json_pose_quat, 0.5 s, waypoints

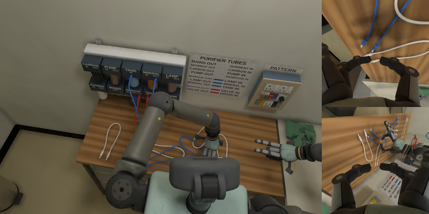R 411 -339 249, 14 70 -70, 1 71 71, 18, tips 0 -18 128, 23 102 129, 0 17 130, -23 102 130. L 451 -123 83, -18 -20 -96, 94 -31 -11, 18, tips 0 19 128, 23 -102 129, 0 -17 130, -23 -103 129. Base. Camera -131 87 1329, 56 8 -83, 17 -99 2
{"right": {"position": [0.411, -0.339, 0.249], "rotation": [0.062, 0.029, 0.921, 0.383], "gripper": 0.018, "thumb": [0.000, -0.018, 0.128], "index": [0.023, 0.102, 0.129], "middle": [0.000, 0.017, 0.130], "ring": [-0.023, 0.102, 0.130]}, "left": {"position": [0.451, -0.123, 0.083], "rotation": [0.028, 0.799, 0.586, -0.132], "gripper": 0.018, "thumb": [0.000, 0.019, 0.128], "index": [0.023, -0.102, 0.129], "middle": [0.000, -0.017, 0.130], "ring": [-0.023, -0.103, 0.129]}, "base": [0.000, 0.000, 0.000]}

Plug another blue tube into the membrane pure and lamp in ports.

{"right": {"position": [0.411, -0.339, 0.248], "thumb": [0.000, -0.019, 0.129], "ring": [-0.023, 0.103, 0.129]}, "left": {"position": [0.444, -0.138, 0.044], "rotation": [0.027, 0.801, 0.583, -0.132], "thumb": [0.000, 0.019, 0.129], "index": [0.023, -0.103, 0.129], "ring": [-0.023, -0.102, 0.129]}}
